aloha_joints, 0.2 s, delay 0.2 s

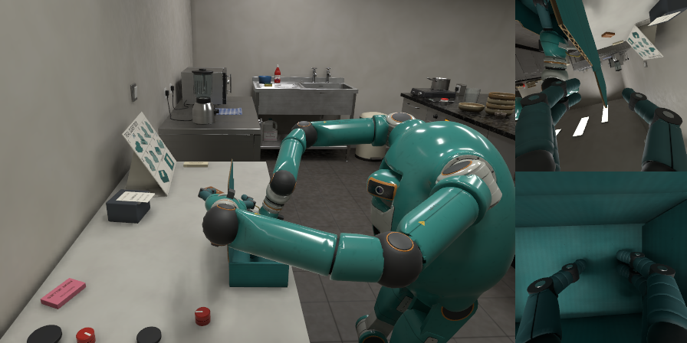R joints 95 23 -85 84 -113 78 -9, 511 43 22, 34 -4 -94, 6 -100 6, 43, tips 0 -30 145, 12 30 147, -12 30 147. L joints 68 63 -43 66 -28 74 -8, 568 196 258, 7 -97 -22, 95 0 32, 60, tips 0 40 145, 12 -38 147, -12 -38 146. Torso joints 477. Base. Camera 469 1003 636, 3 -93 -36, -100 -4 2
[1.181, 1.097, -0.752, 1.149, -0.494, 1.294, -0.132, 0.48, 0.000, 0.040, 0.145, 0.012, -0.038, 0.147, -0.012, -0.038, 0.146, 1.655, 0.396, -1.476, 1.470, -1.968, 1.357, -0.152, 0.34, 0.000, -0.030, 0.145, 0.012, 0.030, 0.147, -0.012, 0.030, 0.147, 0.477, 0.000, 0.000, 0.000]

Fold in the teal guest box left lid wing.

[1.128, 1.079, -0.687, 1.242, -0.558, 1.202, -0.368, 0.48, 0.000, 0.039, 0.145, 0.012, -0.037, 0.147, -0.012, -0.038, 0.146, 1.647, 0.381, -1.493, 1.457, -1.968, 1.360, -0.156, 0.38, 0.000, -0.037, 0.147, 0.012, 0.030, 0.147, -0.012, 0.028, 0.147, 0.476, 0.000, 0.000, 0.000]
